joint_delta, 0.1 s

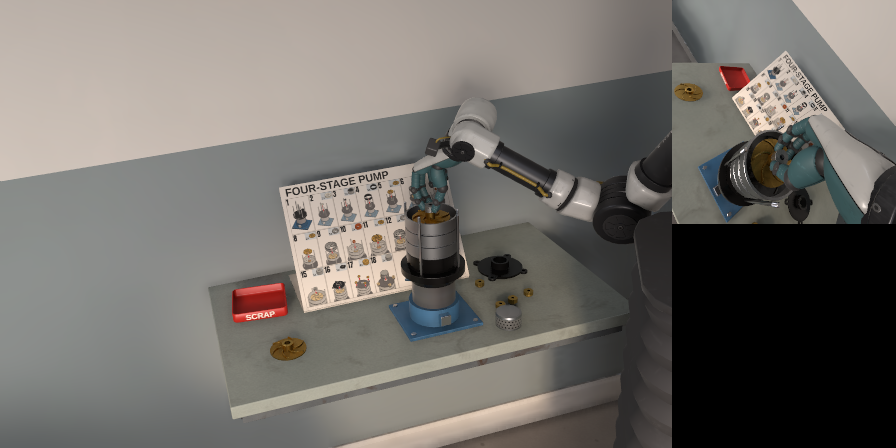R joints 21 18 101 0 -89 30, 513 -378 278, 0 0 -100, 85 -52 0, 12, tips 20 33 123, 25 61 125, 3 59 125, -10 40 59, -21 40 54. Torso joints 446. Base. Camera 259 943 880, 30 -85 -43, -95 -29 -9

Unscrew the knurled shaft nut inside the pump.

R476608522760565290488t491515495i497492497m504493497r500501498l500501498 B500500500
